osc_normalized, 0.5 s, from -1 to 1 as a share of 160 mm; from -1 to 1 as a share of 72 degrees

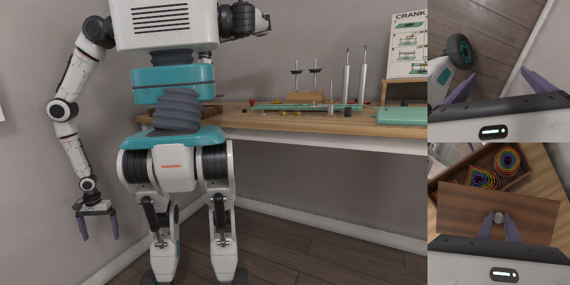R 482 -38 926, -7 21 -98, 94 33 1, 29. L 41 401 361, 0 0 -100, 0 100 0, 128. Base. Camera -818 -182 988, 96 7 -26, 5 -100 -7

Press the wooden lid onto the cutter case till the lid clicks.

[-0.577, 0.368, -0.029, 0.000, 0.000, 0.417, 0.70, 0.000, 0.000, 0.000, 0.000, 0.000, 0.000, -1.00, 0.000, 0.000, 0.000]
